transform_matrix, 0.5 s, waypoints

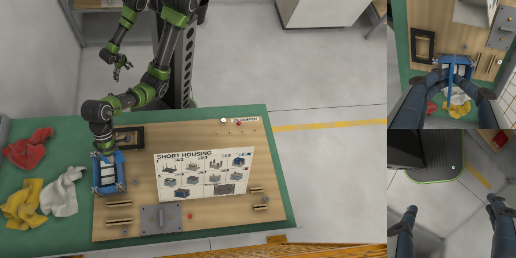R 128 -222 685, 0 0 -100, 100 0 0, 126, tips 0 -75 146, 12 74 147, -12 74 147. L 608 328 1131, -1 -3 -100, 65 76 -2, 0, tips 0 8 144, 12 -8 146, -12 -8 146. Base. Camera 691 721 2075, -36 -21 -91, -63 77 7
right matrix: -0.001 1.000 0.000 0.128 1.000 0.001 0.000 -0.222 0.000 0.000 -1.000 0.685; gripper: 0.126; thumb: 0.000 -0.075 0.146; index: 0.012 0.074 0.147; middle: -0.012 0.074 0.147
left matrix: -0.760 0.650 -0.006 0.608 0.650 0.760 -0.027 0.328 -0.013 -0.024 -1.000 1.131; gripper: 0.000; thumb: 0.000 0.008 0.144; index: 0.012 -0.008 0.146; middle: -0.012 -0.008 0.146
base: 0.000 0.000 0.000

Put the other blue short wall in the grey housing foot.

right matrix: 0.000 1.000 0.000 0.129 1.000 0.000 -0.001 -0.222 -0.001 0.000 -1.000 0.685
left matrix: -0.770 0.637 -0.022 0.608 0.637 0.768 -0.059 0.239 -0.020 -0.060 -0.998 1.113; thumb: 0.000 -0.016 0.130; index: 0.012 0.014 0.134; middle: -0.012 0.018 0.131
